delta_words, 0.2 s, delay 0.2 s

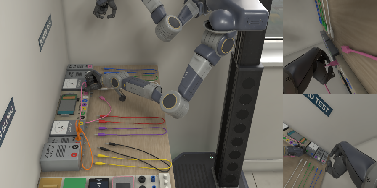R -162 659 1631, 0 100 0, -100 0 -3, 6, tips 17 32 106, 18 62 108, 6 43 74, -10 40 66, -21 39 60. L -266 948 1492, -91 42 -2, 0 -6 -100, 3, tips 18 -33 106, 18 -58 108, 7 -43 67, -9 -40 59, -21 -39 54. Base. Camera 999, 0 55 84, 100 -1 0

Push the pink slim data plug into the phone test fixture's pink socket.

R right 0 open 1t500500500i499500500m500500501r500501500l501500500 L down 2 near 2 tipaway 6 close 3t503479487i505521485m500499498r499498498l500499499 B500500500
